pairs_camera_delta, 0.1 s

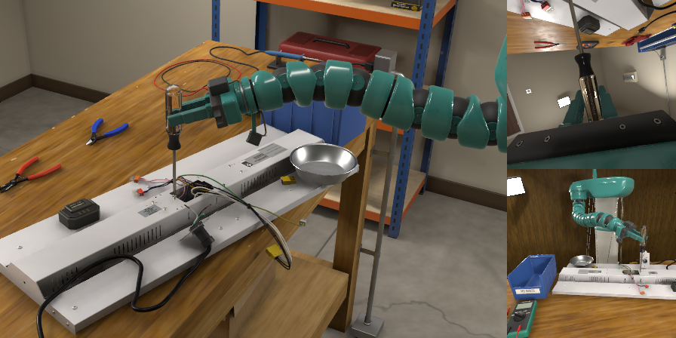R -147 -99 1347, -96 27 2, 12 49 -87, 25. Camera 808, 3 -87 -49

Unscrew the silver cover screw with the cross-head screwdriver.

position x=+4 y=+6 z=+2 rotation rx=+1.5 ry=-5.4 rz=-2.4 grip=-25
